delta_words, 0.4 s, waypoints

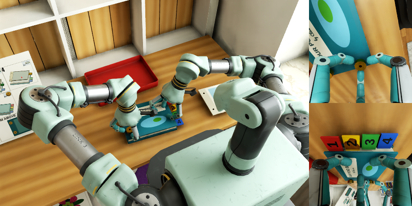R 31 937 717, -39 91 -13, -15 -20 -97, 46, tips 0 -31 133, 27 16 133, -27 15 133. L -90 940 627, 0 100 0, 49 0 -87, 34, tips 0 25 132, 22 -12 132, -22 -12 133. Base. Camera 977, 0 78 63, 100 0 0

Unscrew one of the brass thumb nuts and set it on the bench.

R down 4 near 1 tipaway 0 open 3t500498501i503500501m500501500 L right 0 ccw 3 close 10t500495500i497502500m504502499 B500500500
